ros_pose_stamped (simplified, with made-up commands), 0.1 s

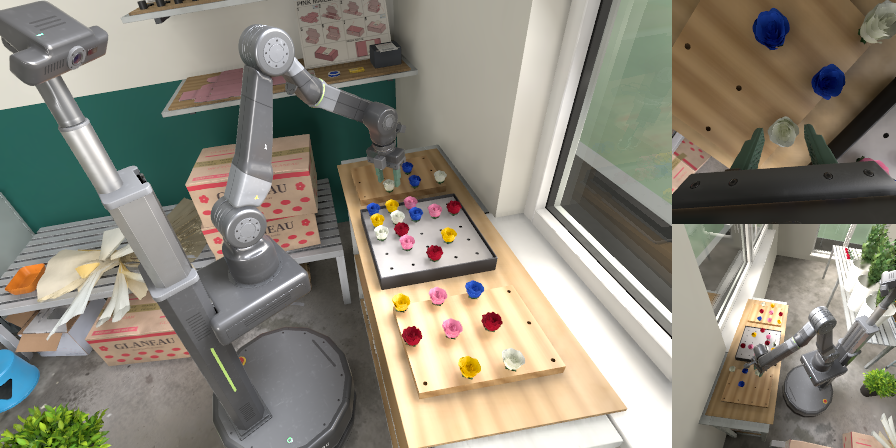R 548 -69 81, 11 3 -99, 26 -97 0, 52. Base. Camera -156 -852 751, 41 67 -62, 79 -60 -12
pose: {position: {x: 0.5479, y: -0.0692, z: 0.0805}, orientation: {x: -0.990, y: -0.131, z: -0.058, w: 0.007}}
gripper: {position: 0.0518}
base: {forward: 0.0000, left: 0.0000, turn_left: 0.000}

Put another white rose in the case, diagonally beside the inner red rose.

pose: {position: {x: 0.5480, y: -0.0698, z: 0.0633}, orientation: {x: -0.990, y: -0.131, z: -0.060, w: 0.007}}
gripper: {position: 0.0484}
base: {forward: 0.0000, left: 0.0001, turn_left: 0.000}
